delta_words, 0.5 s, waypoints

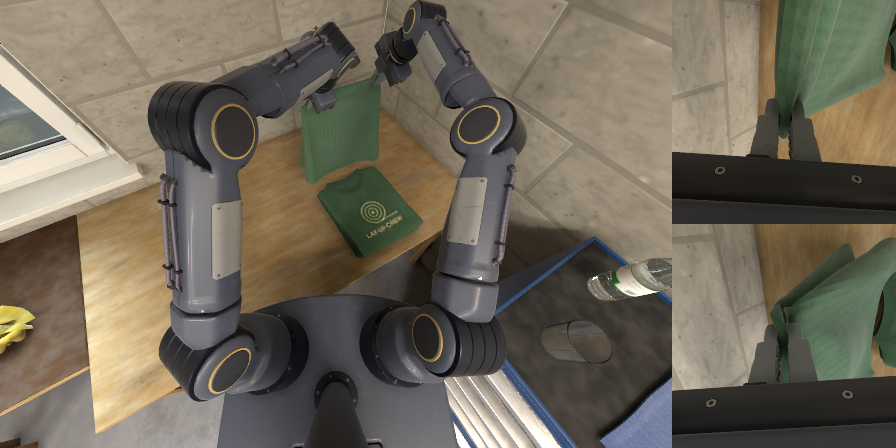R 122 433 737, -29 82 49, 41 57 -71, 7. L -73 432 624, -29 82 50, 41 58 -71, 8. Base. Head -2 61. Camera 1583, 0 88 48, 100 0 0

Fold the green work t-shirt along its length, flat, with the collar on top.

R right 1 down 23 near 2 tipaway 0 close 1 L right 1 down 23 near 1 tipaway 0 close 2 B500500499 E500500
